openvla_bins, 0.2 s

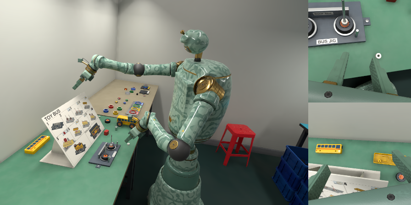R -496 -115 1190, -72 68 15, -17 -38 91, 110. L -150 218 1112, -60 62 51, 43 -29 85, 38. Base. Camera 720, 12 -92 -37

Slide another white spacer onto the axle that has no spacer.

128 128 128 128 128 128 255 142 127 150 126 139 132 89 128 128 128
